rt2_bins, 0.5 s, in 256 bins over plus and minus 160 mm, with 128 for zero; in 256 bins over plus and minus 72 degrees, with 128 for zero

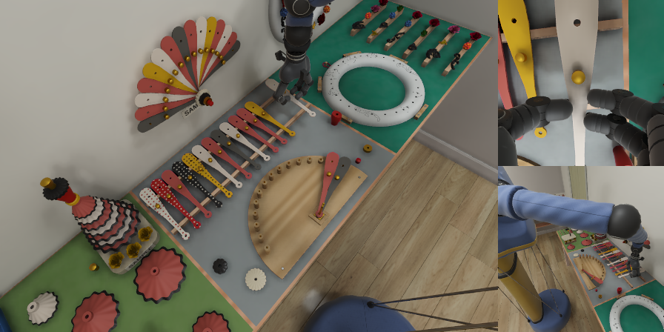R 808 -421 842, 2 -1 -100, -16 -99 0, 13, tips 0 -21 158, 15 16 160, -15 14 160. Base. Camera 377 166 1590, 40 -32 -86, -72 -69 -8

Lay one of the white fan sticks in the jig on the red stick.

0 62 174 151 128 128 97 239 128 128 128 128 128 128 128 128 128 128 128 128
